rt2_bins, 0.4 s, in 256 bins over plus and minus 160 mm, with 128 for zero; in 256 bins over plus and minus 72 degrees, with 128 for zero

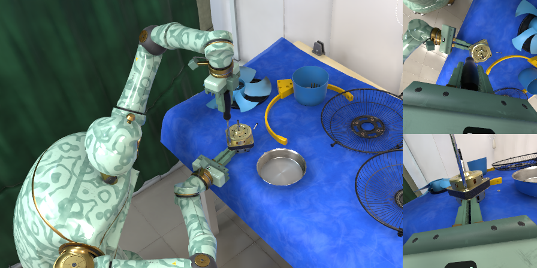R 523 287 22, 53 85 -1, 85 -53 0, 6. L 526 290 228, 0 1 -100, 47 88 0, 29. Camera 741 -851 1253, -18 69 -70, 98 14 -12

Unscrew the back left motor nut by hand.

0 128 128 128 128 128 128 255 128 127 128 129 128 169 255
